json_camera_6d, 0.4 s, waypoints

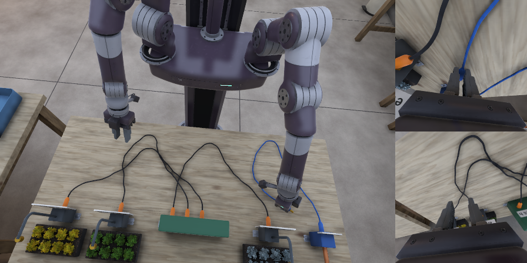R -291 20 802, -15 72 68, 95 29 -10, 34. L 351 297 824, 26 63 73, 61 -70 38, 14. Base. Camera 891, 4 -45 -89
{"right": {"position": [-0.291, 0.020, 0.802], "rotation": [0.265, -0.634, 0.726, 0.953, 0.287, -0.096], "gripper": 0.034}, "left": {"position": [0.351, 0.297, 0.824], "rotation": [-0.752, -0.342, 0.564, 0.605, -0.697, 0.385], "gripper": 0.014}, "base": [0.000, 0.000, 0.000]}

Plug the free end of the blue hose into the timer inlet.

{"right": {"position": [-0.292, 0.018, 0.802], "rotation": [0.264, -0.633, 0.728, 0.953, 0.287, -0.096], "gripper": 0.034}, "left": {"position": [0.256, 0.251, 0.776], "rotation": [-0.483, -0.548, 0.683, 0.863, -0.431, 0.263], "gripper": 0.000}, "base": [0.000, 0.000, 0.000]}
